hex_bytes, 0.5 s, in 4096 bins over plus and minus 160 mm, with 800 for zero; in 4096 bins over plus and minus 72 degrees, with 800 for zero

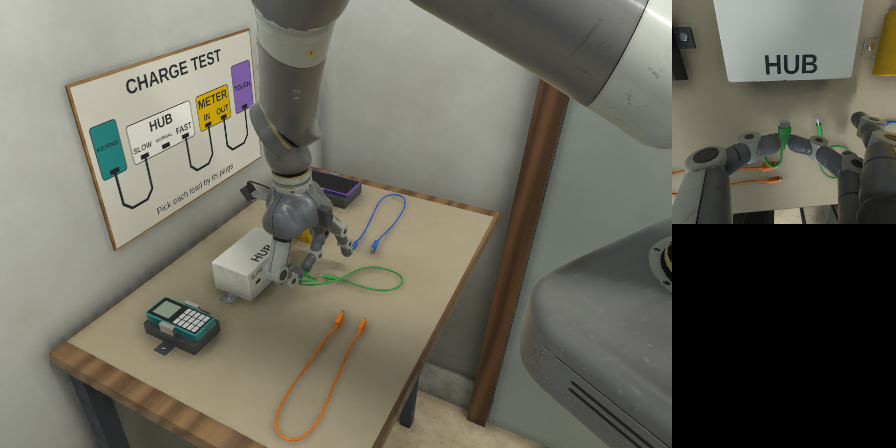R -60 535 680, 4 100 5, 55 -6 84, 7, tips 0 -16 158, 30 96 175, 0 15 162, -30 95 175. Base. Camera 591, 0 54 84, 100 0 0

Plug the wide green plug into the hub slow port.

96C61C8F481E7F78BBFFF800800800800800800800800800800800800800800800
